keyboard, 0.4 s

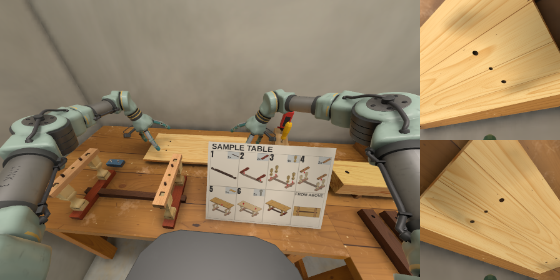R 168 444 528, -30 94 15, -94 -26 -24, 142, tips 0 -82 146, 71 41 147, -71 41 147. L -279 462 577, 35 93 13, -92 31 22, 142, tips 0 82 146, 71 -41 147, -71 -41 147. Base. Head 5 39. Camera 577, 0 64 77, 100 0 0

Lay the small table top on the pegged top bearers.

R> a5 f17 w9 k2 e7 j2 L> a3 f6 w2 k1 q3 l1
